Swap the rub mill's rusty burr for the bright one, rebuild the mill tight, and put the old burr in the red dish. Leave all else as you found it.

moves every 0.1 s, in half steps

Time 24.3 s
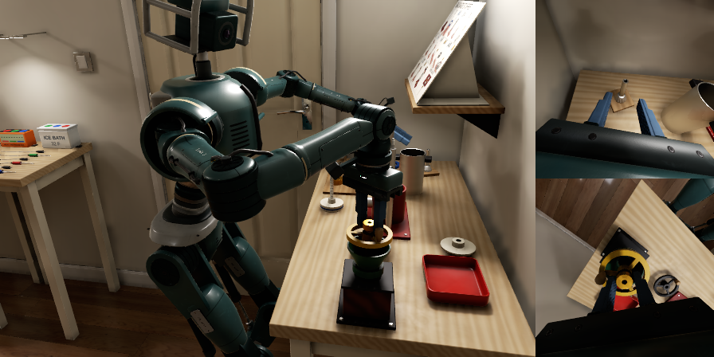C524 R544614436500600500441499581031e482570395 L626633624576553463456500410044e513576645

R500500500500612500500
R500500500500612500500e496492498
R500500500500612500500
R500500500501612502500
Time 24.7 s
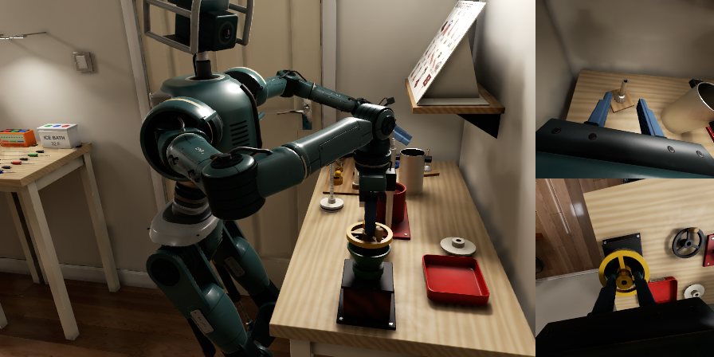C524 R544614436500600500531500595031e482569395 L625633624576553462456500410044e513576644

R500500500501612502500
R500500500500612500500
R500500500498614501500
R500500500500614503500e500494500
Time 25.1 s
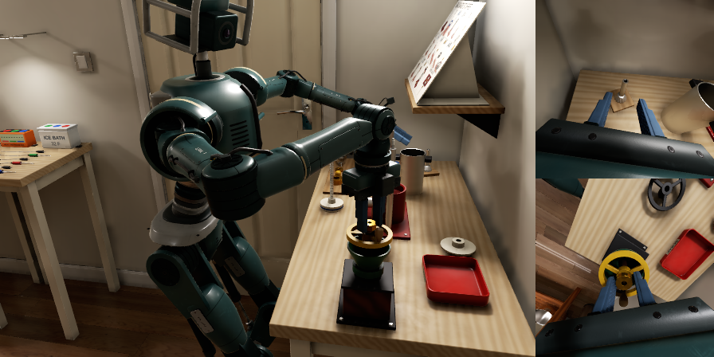C524 R544614436500600500591500541031e482569395 L625633624576553463456500410044e513576644

R500500500501612502500
R500500500500612500500
R500500500500598500469
R500500500500520500500
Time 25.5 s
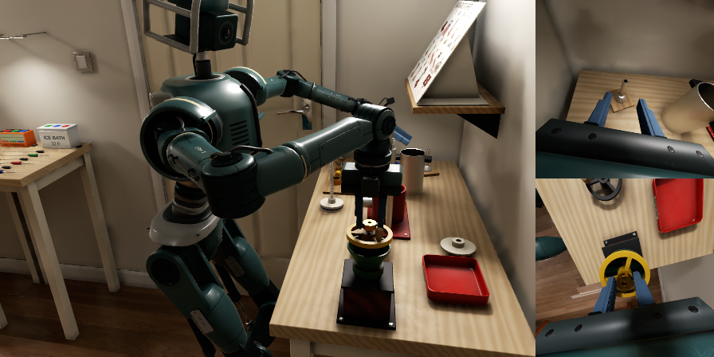C524 R544614436500600500593500463026e481568395 L626633624576553463456500410044e513576644

R500500500500436500500
R500500500500394500500e501494502
R500500500499386498500
R503500500499388498500
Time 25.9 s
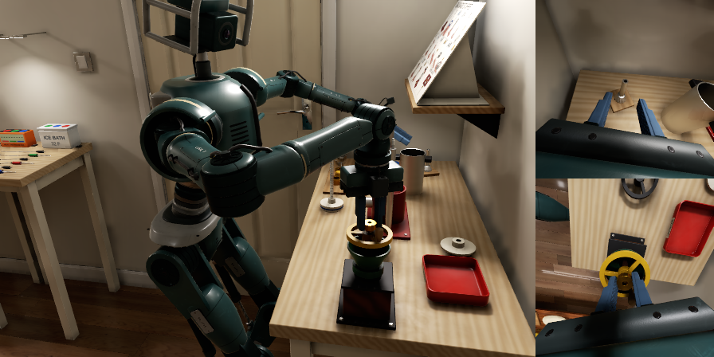C524 R544614436500600500597500525025e481568395 L625633624576553463456500410044e513577645

R503500500500388500500
R503500500500388497500
R503500500500388497500
R503500500502386499500
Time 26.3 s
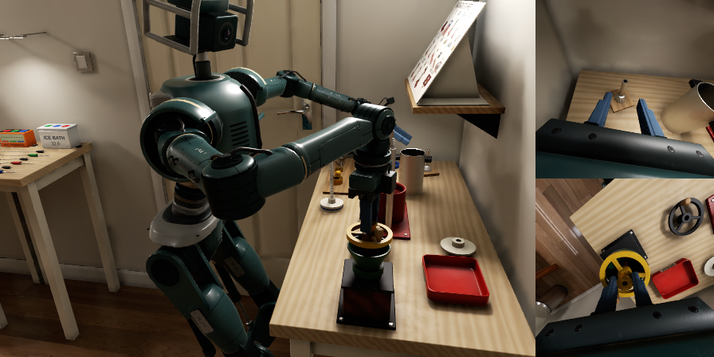C524 R544614436499600500547501588025e482569396 L625633624576553462456500410044e513577645

R504500502502386499500e500498500
R504500502500388497500
R504500502502388499500
R504500502502388499500
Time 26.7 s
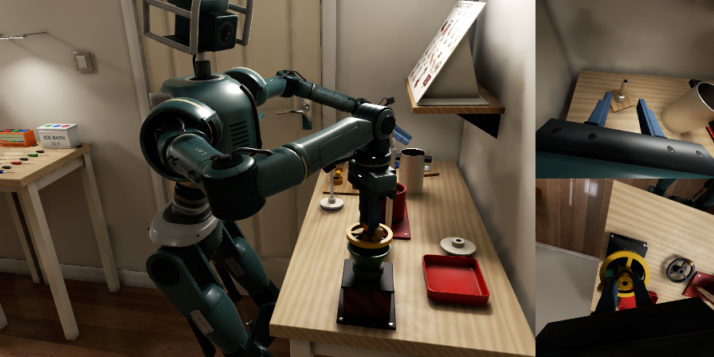C524 R544614435499600499466500594025e482569396 L625633624576553463456500410044e513577645

R502500503502386499500
R502500503502386499500
R502500503503388498500e496498498
R502500503502388499500
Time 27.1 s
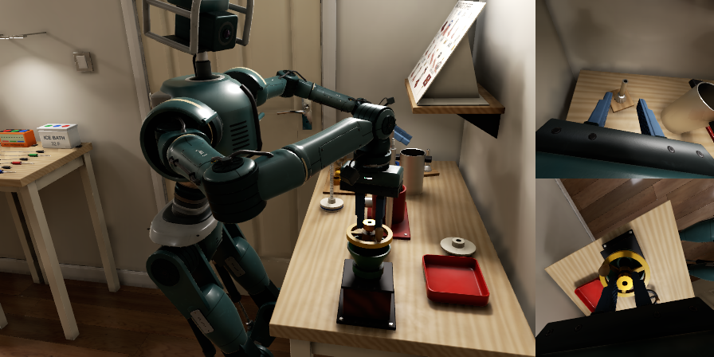C524 R544614435500600499407500537025e482570395 L625633624576553463456500410044e513576644

R502500503502386499500
R501500504502386499500
R501500504502388499500
R501500504502386499500
